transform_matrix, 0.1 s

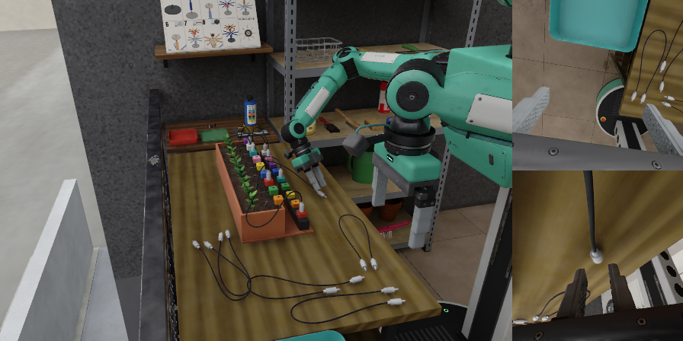R 441 -330 865, -34 46 -82, -81 -59 0, 26. L 580 380 1201, 0 0 -100, 0 -100 0, 110. Base. Camera 902 882 1569, -17 -88 -45, -98 20 -2
right matrix: 0.485 -0.807 -0.336 0.441 -0.662 -0.590 0.462 -0.330 -0.572 -0.001 -0.820 0.865; gripper: 0.026
left matrix: 1.000 0.000 -0.002 0.580 0.000 -1.000 0.000 0.380 -0.002 0.000 -1.000 1.201; gripper: 0.110
base: 0.000 0.000 0.000

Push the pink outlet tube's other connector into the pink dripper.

right matrix: 0.514 -0.812 -0.276 0.438 -0.712 -0.583 0.392 -0.329 -0.479 -0.004 -0.878 0.855
left matrix: 1.000 0.000 -0.001 0.580 0.000 -1.000 -0.001 0.381 -0.001 0.001 -1.000 1.201
